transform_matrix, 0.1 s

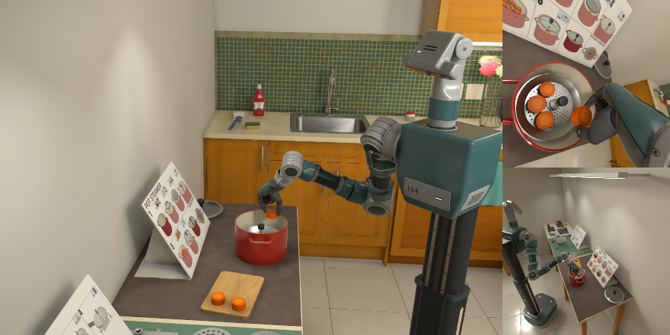R 123 -562 155, -19 3 -98, 27 -96 -9, 23, tips 15 21 124, 15 73 125, 6 45 63, -10 43 56, -22 42 51. Base. Camera 1199 650 912, -59 -73 -34, -78 62 2
matrix: 0.942 0.275 -0.193 0.123 0.286 -0.958 0.032 -0.562 -0.176 -0.085 -0.981 0.155; gripper: 0.023; thumb: 0.015 0.021 0.124; index: 0.015 0.073 0.125; middle: 0.006 0.045 0.063; ring: -0.010 0.043 0.056; little: -0.022 0.042 0.051
base: 0.000 0.000 0.000

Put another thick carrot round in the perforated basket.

matrix: 0.943 0.271 -0.191 0.121 0.282 -0.959 0.032 -0.563 -0.174 -0.084 -0.981 0.126; gripper: 0.008; thumb: 0.015 0.031 0.123; index: 0.016 0.062 0.123; ring: -0.010 0.044 0.056; little: -0.021 0.042 0.051
